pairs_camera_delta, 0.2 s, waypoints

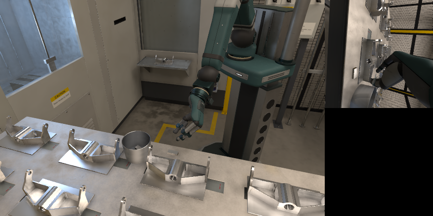R 54 88 716, -70 68 23, 19 49 -85, 12, tips 15 28 124, 15 66 126, 7 43 74. Camera 1453, -4 -84 -54

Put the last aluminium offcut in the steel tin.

position x=-7 y=+26 z=+18 rotation rx=+0.4 ry=+2.4 rz=-0.7 grip=+3 thumb thumb_x=+0 thumb_y=-2 thumb_z=+0 index index_x=+0 index_y=+2 index_z=+0 middle middle_x=+0 middle_y=+0 middle_z=+0
